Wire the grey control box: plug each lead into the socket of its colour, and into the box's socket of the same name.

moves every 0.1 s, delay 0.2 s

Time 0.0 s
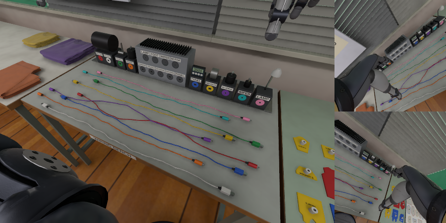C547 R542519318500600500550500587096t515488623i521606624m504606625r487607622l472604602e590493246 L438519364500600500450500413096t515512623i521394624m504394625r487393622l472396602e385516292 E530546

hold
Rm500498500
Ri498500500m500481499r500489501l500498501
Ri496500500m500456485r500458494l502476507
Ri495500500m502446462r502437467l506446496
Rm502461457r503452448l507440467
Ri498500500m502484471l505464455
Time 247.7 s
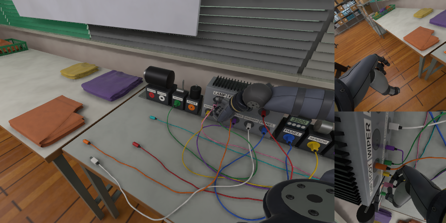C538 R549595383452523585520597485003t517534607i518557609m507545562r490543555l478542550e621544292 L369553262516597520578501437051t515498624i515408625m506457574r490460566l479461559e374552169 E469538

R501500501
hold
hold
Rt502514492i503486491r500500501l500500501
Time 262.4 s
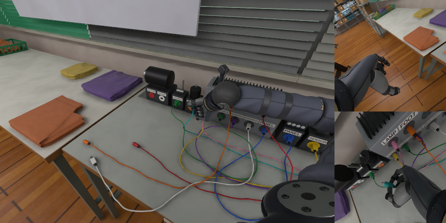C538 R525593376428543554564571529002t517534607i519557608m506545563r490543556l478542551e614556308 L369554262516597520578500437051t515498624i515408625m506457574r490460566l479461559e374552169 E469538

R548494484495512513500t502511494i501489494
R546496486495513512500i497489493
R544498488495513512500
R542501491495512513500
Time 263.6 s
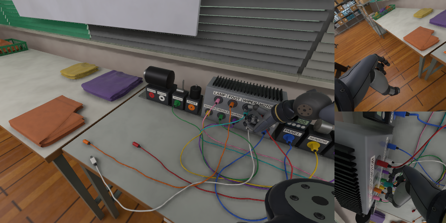C538 R574594367446523581521597487002t518534607i523557608m506545563r490543556l478542551e623531263 L369553262516597520578501437051t515498624i515408625m506457574r490460566l479461559e374552169 E469538

hold
Rt502514493i499487492
Rt502513494i499487493
Rt502511495i499489494
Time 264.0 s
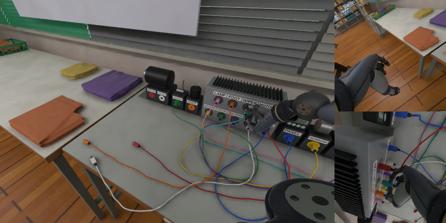C538 R576595369447523582520597486002t517534606i522557608m506545563r490543556l478542551e624532264 L369553262516597520578501437051t515498624i515408625m506457574r490460566l479461559e374552169 E469538

hold
hold
hold
R501500502497498502500
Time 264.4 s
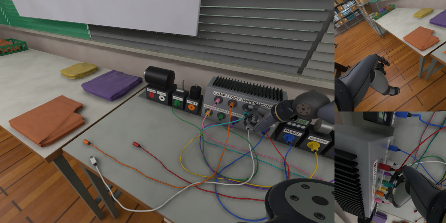C538 R576594369447523582520597486002t516534606i519557608m506545563r490543556l478542551e624532264 L369553262516597520578501437051t515498624i515408625m506457574r490460566l479461559e374552169 E469538

R501500503493496504500t502509495i502490495
R501500503491496505500t502508496i502491496
R501500504492496505500t502509496i502491495
R502499505494497504500t502510495i502490494
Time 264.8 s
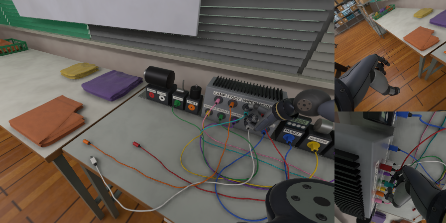C538 R576595369443526578517596480003t517534606i519557609m506545563r490543556l478542551e625535266 L369553262516597520578501437051t515498624i515408625m506457574r490460566l479461559e374552169 E469538

R502499505496497503500i501489494
R502499505t502512494i501488493
R503499505
R503498506
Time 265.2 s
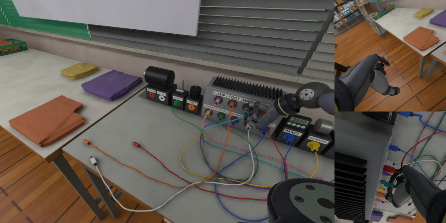C538 R576595370439529574512595473003t517534606i519557608m506545563r490543556l478542551e625538268 L369553262516597520578501437051t515498624i515408625m506457574r490460566l479461559e374552169 E469538

R503498506
hold
hold
hold
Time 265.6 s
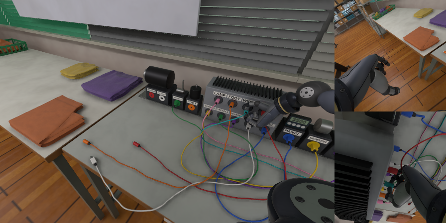C538 R577595372439529574512595472002t517534606i518557608m506545563r490543556l478542551e625538269 L369553262516597520578501437051t515498624i515408625m506457574r490460566l479461559e374552169 E469538

hold
hold
R501499504504498496500
R501499503508497493500
R501499501508497493500
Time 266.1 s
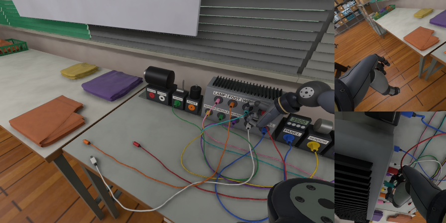C538 R577595372439529574512595473002t517534606i518557608m506545563r490543556l478542551e625538269 L369553262516597520578501437051t515498624i515408625m506457574r490460566l479461559e374552169 E469538

R500499500506498495500
R500499501503498497500
R501499502
R502499505
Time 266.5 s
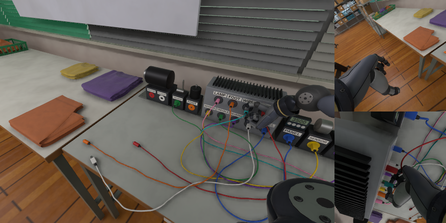C538 R577595371440526575519597482002t517534606i518557608m506545563r490543556l478542551e625536267 L369553262516597520578501437051t515498624i515408625m506457574r490460566l479461559e374552169 E469538

R502499506
R502499505
hold
hold
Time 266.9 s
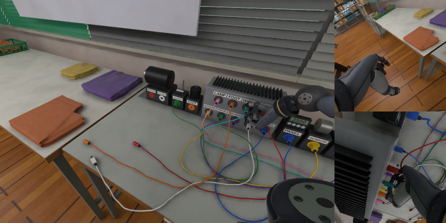C538 R577595372439526575520596483002t517534606i518557608m506545563r490543556l478542551e625537268 L369553262516597520578501437051t515498624i515408625m506457574r490460566l479461559e374552169 E469538

hold
hold
R503499506501503499500t503518490i504482489m500500501r500499501l500500501e500500502
R504498508501507499500t505526482i506475481e499496503
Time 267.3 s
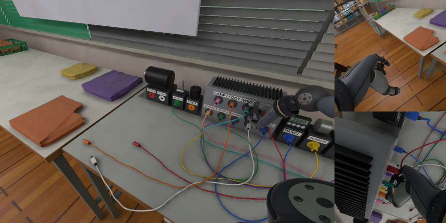C538 R577595372439526575520596483002t517534606i518557608m506545563r490543556l478542551e625537268 L369553262516597520578501437051t515498624i515408625m506457574r490460566l479461559e374552169 E469538

R504498509501509498500t505527482i506475480e498491504
R505498509501510498500m500500499r500501499l501500500
R506497510501510499500
R506497511501510499500t507526482
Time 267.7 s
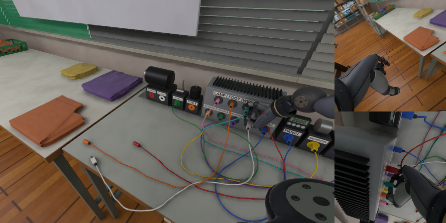C538 R578595374449526582519596481001t515535606i518557608m506545564r490542557l478542552e624534269 L369554262516597520578501437051t515498624i515408625m506457574r490460566l479461559e374552169 E469538

R506497511502510498500
R507497512502510498500
R507497512
hold
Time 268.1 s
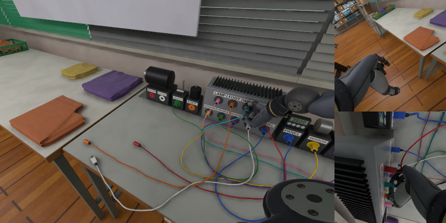C538 R580595376464525590517596480000t513536605i518558608m506545563r490543556l478542551e623530272 L369554262516597521578501437051t515498624i515408625m506457574r490460566l479461559e375552170 E469538

R507498510501501499500
hold
hold
R503499506t509524484
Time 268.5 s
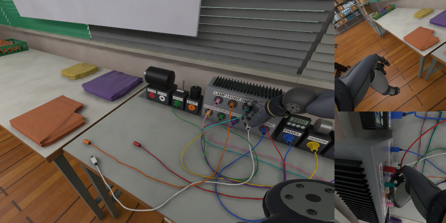C538 R580594376465525590516597480000t512536605i518558608m506545563r490543556l478542551e623530272 L369554262516597521578501437051t515498624i515408625m506457574r490460566l479461559e374552170 E469538

R500500502t508518490i505480487m500500502r500499502l500499501
R500500502t506505499i501494496m500499507r500499503l501497503
Rt505495501i500505500m500500508r500498508l501498507
Rt504494501i499506500m500500509r500498507
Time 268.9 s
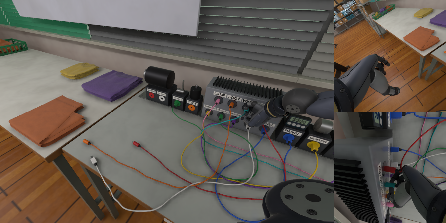C538 R579595375466525591516597480001t514535606i518558608m506544566r490542558l478540553e622529271 L369553262516597520578501437051t515498624i515408625m506457574r490460566l479461559e374552169 E469538

Rt503494501i499506500l500500504
R499500502t501497501m500499505r500500503
Rt500499500i500502500m500500504r500500503l500500501
R499500501t500499500i500503500r500500501
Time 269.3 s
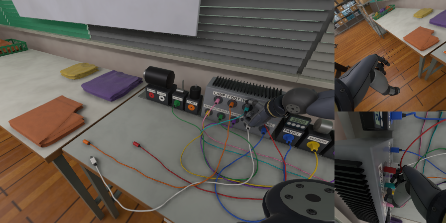C538 R579594375466525591517597480010t518529607i517565608m507543572r490540565l479539559e622529271 L369553262516597520578501437051t515498624i515408625m506457574r490460566l479461559e374552169 E469538

R501497494m499501504
R504495487t499499500
R504496489m500501500e503506485
Ri500498500m500500498e508522491
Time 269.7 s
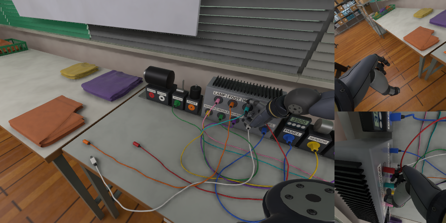C538 R580593373466525591517597480013t518528607i517568608m506544576r490540566l479539559e622529269 L369553262516597520578501437051t515498624i515408625m506457574r490460566l479461559e374552169 E469538

Re509529495
Re507528497
Re506528497
Re505529498
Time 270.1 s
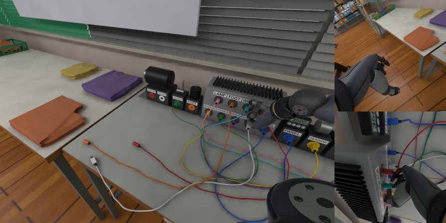C538 R581593371466525591517597480013t517527607i517567608m506544575r490540566l479539559e625535265 L369553262516597520578501437051t515498624i515408625m506457574r490460566l479461559e374552169 E469538

Re504528498
Re503528499
Re502528500
R500500500e502525500
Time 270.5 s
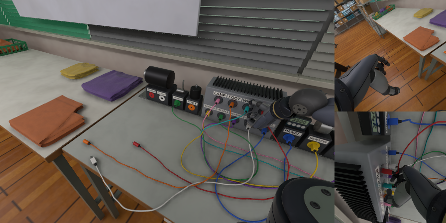C538 R581593371466525591517597480013t517527607i518567608m506544575r490540566l479539559e627547263 L369553262516597520578501437051t515498624i515408625m506457574r490460566l479461559e374552169 E469538

Re500525500
Re499528501
Re498529502
Re497528502
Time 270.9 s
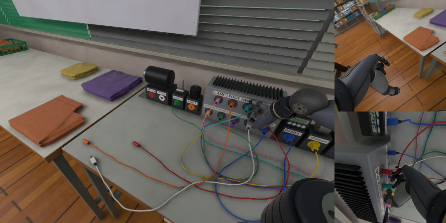C538 R581592371466525591517597480013t517527607i518567608m506544575r490540566l479539559e627562263 L369553262516597520578501437051t515498624i515408625m506457574r490460566l479461559e374552169 E469538

Re496527503
Re495526504
R498497498500499499500t500499500e495523504
R492490493500496496500e497510505
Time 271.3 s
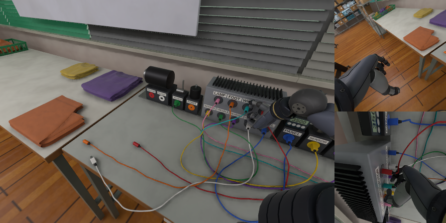C538 R581593371466525591517597480013t517527607i518567608m506544575r490540566l479539559e626574264 L369553262516597520578501437051t515498624i515408625m506457574r490460566l479461559e374552169 E469538

R486483490501493493500e500499505
R479478493502490490500e501492513
R474478498503488487500e500488523
R468478503503487487500
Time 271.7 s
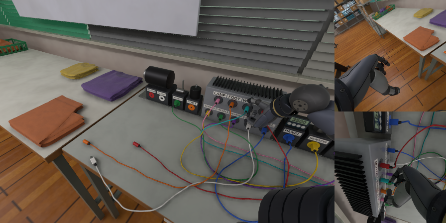C538 R575587368459527587528595484013t517527607i518567608m506544575r490540566l479539559e625576268 L369553262516597520578501437051t515498624i515408625m506457574r490460566l479461559e374552169 E469538

R464478506503487487500
R460480507502487487500
R457482507502487487500
R454484507503486487500
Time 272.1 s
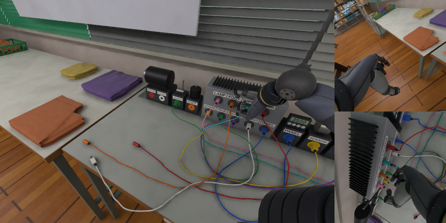C538 R562578369450532581546588494013t517527607i518567608m506544575r490540566l479539559e625570278 L369553262516597520578501437051t515498624i515408625m506457574r490460566l479461559e374552169 E469538

R452487507503486487500
R451490507503487487500
R450494506503487487500
R449498504503487487500
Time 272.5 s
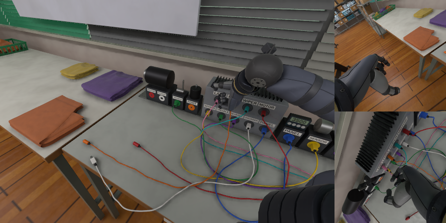C538 R541572372442540571563577508014t517527607i518567608m506544575r490540566l479539559e619560298 L369553262516597520578501437051t515498624i515408625m506457574r490460566l479461559e374552169 E469538

R449502501503487487500
R450507499503487486500e464479537
R451511498502487487500e462480533
R453514495503487487500e460486530
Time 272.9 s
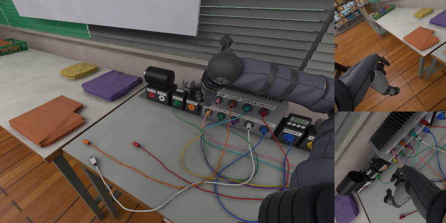C538 R519573373438549561574563524014t517527607i518567608m506544575r490540566l479539559e606551318 L369553262516597520578501437051t515498624i515408625m506457574r490460566l479461559e374552169 E469538

R454520493503486487500
R456523491502486487500e458491524
R459526489502487487500e457491521
R462529487503487487500e457495518
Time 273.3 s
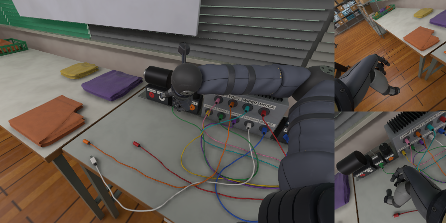C538 R498580370438560551578546542014t517527607i518567608m506544575r490540566l479539559e588545332 L369553262516597520578501437051t515498624i515408625m506457574r490460566l479461559e374552169 E469538

R464532485503487487500
R467533485503487487500
R471533485502487487500
R475533484502486487500
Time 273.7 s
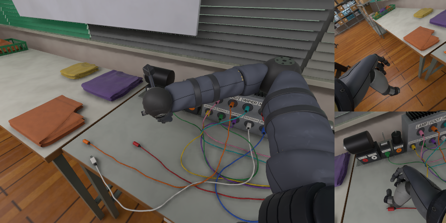C538 R482594364442570541576528559014t517527607i518567608m506544575r490540566l479539559e569542340 L369553262516597520578501437051t515498624i515408625m506457574r490460566l479461559e374552169 E469538

R479532484503486487500
R482531486503487487500
R486528489502488487500
R491524492502489489500
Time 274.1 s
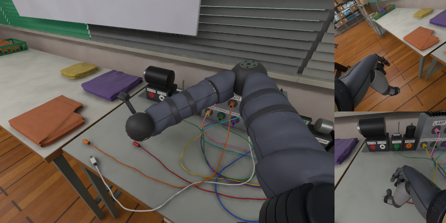C538 R471610356451581533565509576014t517527607i518567608m506544575r490540566l479539559e549547344 L369553262516597520578501437051t515498624i515408625m506457574r490460566l479461559e374552169 E469538

R494519494501492492500
R497512497501496496500
R500506499
hold
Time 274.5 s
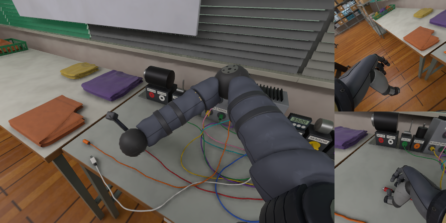C538 R468619354457586529556500583014t517527607i518567608m506544575r490540566l479539559e543549345 L369553262516597520578501437051t515498624i515408625m506457574r490460566l479461559e374552169 E469538

R500501500
hold
R500500500
hold
hold
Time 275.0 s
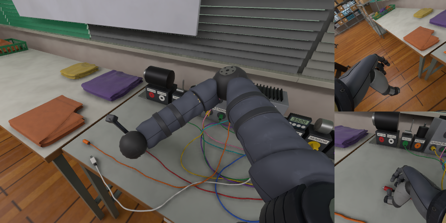C538 R468619354457586529556500583014t517527607i518567608m506544575r490540566l479539559e543550345 L369553262516597520578501437051t515498624i515408625m506457574r490460566l479461559e374552169 E469538

R500506499
R500512498
R500515499
R500513500
R500510500e496503500
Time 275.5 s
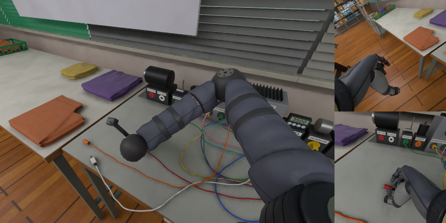C538 R468623353457586529556500583014t517527607i518567608m506544575r490540566l479539559e542551345 L369553262516597520578501437051t515498624i515408625m506457574r490460566l479461559e374552169 E469538

R500507500
R500503500
hold
Rt500504500i500496500
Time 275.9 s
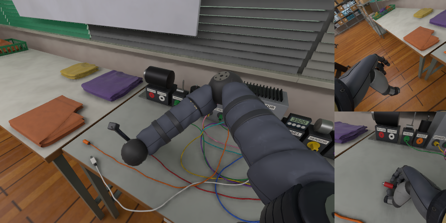C538 R468627353457586529556500583013t517527606i518567608m506544575r490540566l479539559e540554345 L369553262516597520578501437051t515498624i515408625m506457574r490460566l479461559e374552169 E469538

Rt500505500i500495500
Ri500495500
Rt500503500i501495500
Ri501495500
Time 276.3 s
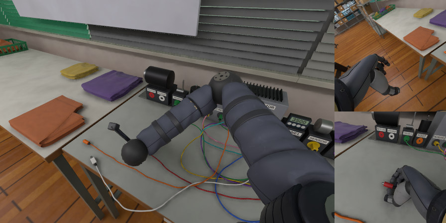C538 R468627353457586529556500583008t517530607i518563608m506543574r490540566l479539559e540554345 L369553262516597520578501437051t515498624i515408625m506457574r490460566l479461559e374552169 E469538

Rt500502500i501494500
Rt500502498i500496497
Rt501511494i502489493m500500497r500500497l500500498
Rt502518489i503483488
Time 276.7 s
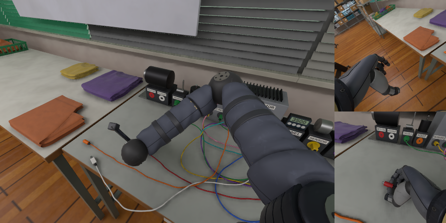C538 R468627353457586529556500583004t518532607i518558608m506543574r490540566l479539559e540554345 L369553262516597520578501437051t515498624i515408625m506457574r490460566l479461559e374552169 E469538

Rt502514493i503487492m500500497r500500497l501501497
Rt502513494i502487493m500500497r500500497
Rt501509497i501490496m500500497r500500497l501501498
Ri502490495m500500497r500500497l500500498
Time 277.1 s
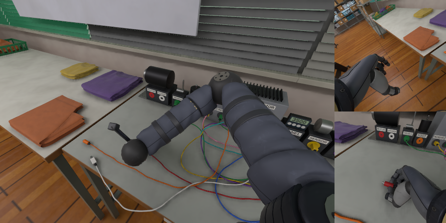C538 R468627353457586529556500583002t518534605i518558607m506544570r490540562l479540556e540554345 L369553262516597520578501437051t515498624i515408625m506457574r490460566l479461559e374552169 E469538

Rm500500497r500500497l500500498
Ri502489494m500500497l500500498
Rm500500497r500501497l500501498
R501495502499502502500
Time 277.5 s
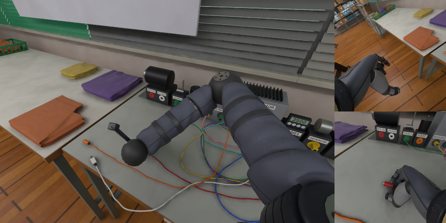C538 R468627353457586529556500583002t517534606i518558608m506544567r490540559l479540554e540554345 L369553262516597520578501437051t515498624i515408625m506457574r490460566l479461559e374552169 E469538

R501490504498505505500m500501498l500501498
R500488507498509508500r499501499
R500488511497512511500
R500489514497513512500
